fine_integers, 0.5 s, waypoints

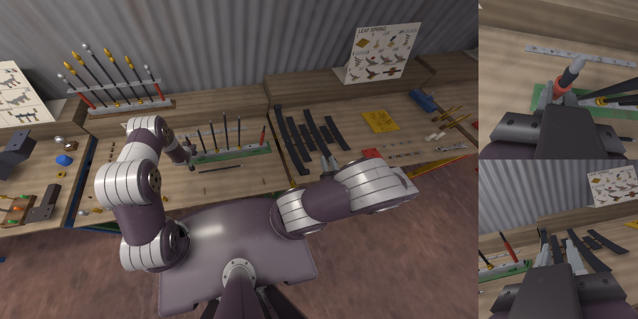R 293 -495 235, 99 -15 0, -15 -99 1, 32. L 559 158 138, 73 -5 -68, -6 -100 0, 22. Base. Camera 7 -14 907, 47 -9 -88, -19 -98 0
29305,-49487,23468,21409,-1597,21364,3216,55945,15816,13842,28582,-879,12365,2230,0,0,0

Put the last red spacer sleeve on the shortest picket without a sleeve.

29268,-49486,23481,21388,-1593,21384,3216,55902,15830,12323,28572,-878,12391,11,-12,-13,0
